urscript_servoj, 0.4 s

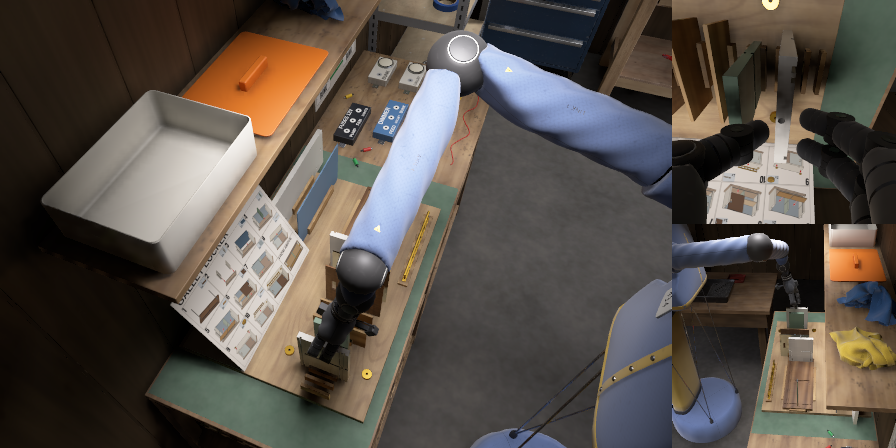R joints 102 7 -116 104 -64 -9 92, 726 123 221, 26 2 -96, -8 100 0, 26, tips 0 -25 176, 15 23 178, -15 23 178. Torso joints 907. Base. Camera 468 570 1332, 28 -54 -79, -90 -44 -1
servoj([1.7836, 0.1187, -2.0179, 1.8158, -1.1206, -0.1638, 1.5974])
rq_move(212)
set_thumb([0.000, -0.025, 0.176])
set_index([0.015, 0.023, 0.178])
set_middle([-0.015, 0.023, 0.178])
set_torso([0.907])
set_base([0.000, 0.000, 0.0000])

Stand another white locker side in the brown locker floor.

servoj([1.7583, 0.1149, -2.0307, 1.7982, -1.1094, -0.1838, 1.5842])
rq_move(213)
set_base([0.000, 0.000, -0.0006])
